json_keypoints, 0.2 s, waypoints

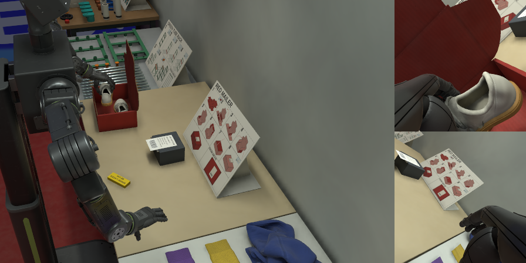R 268 -395 173, 27 15 -95, 83 47 31, 80, tips 13 -7 104, 17 86 105, 3 86 105, -10 86 102, -23 85 87. L 275 472 136, 17 -2 -98, -98 6 -17, 38, tips 11 -15 104, 18 -64 105, 3 -67 105, -11 -68 102, -22 -73 92. Base. Camera 78 -1306 1241, 28 75 -60, 95 -32 4
{"right": {"points": [235.0, -413.3, 286.8, 226.4, -418.6, 157.1, 309.1, -371.5, 188.4], "thumb": [12.6, -7.2, 104.1], "index": [17.4, 85.5, 105.4], "middle": [3.2, 85.6, 105.3], "ring": [-10.3, 86.0, 102.0], "little": [-23.5, 85.0, 87.4]}, "left": {"points": [254.5, 474.7, 254.4, 246.9, 474.1, 131.2, 303.7, 470.5, 141.3], "thumb": [10.8, -14.9, 104.1], "index": [17.5, -63.8, 105.0], "middle": [3.1, -67.0, 104.9], "ring": [-10.5, -68.4, 102.4], "little": [-22.5, -73.1, 92.2]}, "base": [0.0, 0.0, 0.000]}

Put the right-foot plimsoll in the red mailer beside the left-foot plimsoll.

{"right": {"points": [235.2, -413.4, 286.8, 226.6, -418.5, 157.1, 309.2, -371.5, 188.4], "thumb": [12.7, -6.9, 104.5], "middle": [3.2, 85.0, 105.2], "ring": [-10.3, 86.1, 101.9], "little": [-23.1, 85.0, 87.5]}, "left": {"points": [253.7, 479.5, 252.2, 252.8, 479.9, 130.3, 295.5, 477.9, 137.7], "thumb": [12.8, -41.9, 96.1], "index": [17.3, -50.3, 102.4], "middle": [3.3, -59.1, 103.0], "ring": [-10.2, -62.9, 101.5], "little": [-23.4, -75.1, 91.4]}, "base": [0.0, 0.1, 0.000]}
